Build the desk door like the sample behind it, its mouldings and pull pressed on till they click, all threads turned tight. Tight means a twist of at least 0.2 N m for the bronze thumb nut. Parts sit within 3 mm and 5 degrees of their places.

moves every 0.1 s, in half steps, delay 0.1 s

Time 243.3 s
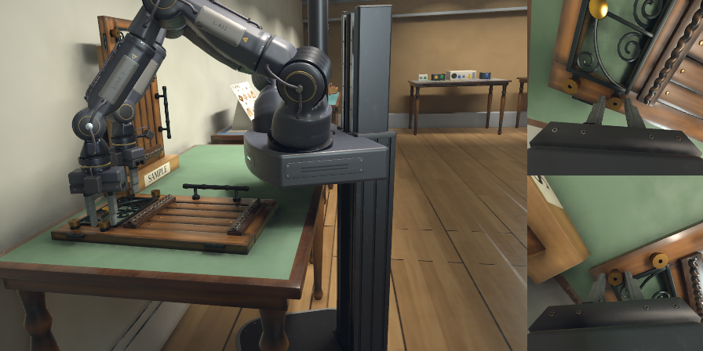C517 R399594539500600500587500450034e435473572 L404594475500600500599500512034e450473493

hold
hold
R502500501500502500493 L502500501500500500493
hold
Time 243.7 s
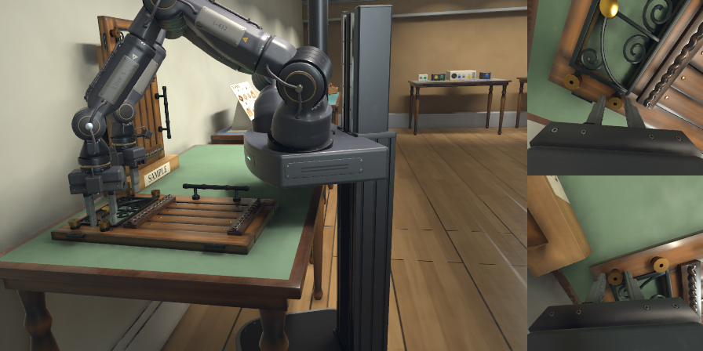C517 R399594539500600500589500454034e435474572 L404594475500600500599500516034e450474493

R502498501
hold
R502498501500500500493
L502498501500500500493
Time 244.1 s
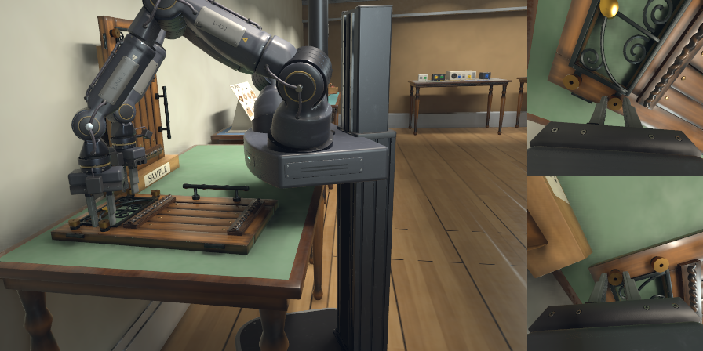C517 R399594539500600500588500453027e435474572 L404594475500600500599500516027e450474493

R500498500500500500493
hold
R502498501500522500500 L502498501500524500493
R502498501500564500500 L502498501500566500500
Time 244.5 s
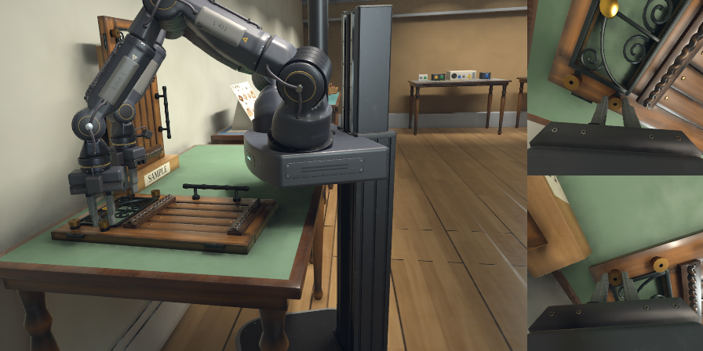C517 R399594539500600500588500453023e435474572 L404594475500600500599500516024e450474493

R502498501500596500500 L502498501500596500500
R502498501500606500500 L502498501502604501500
R502498501500606500500 L502498501502606501500
R502498501500606500500 L500498500500606500500
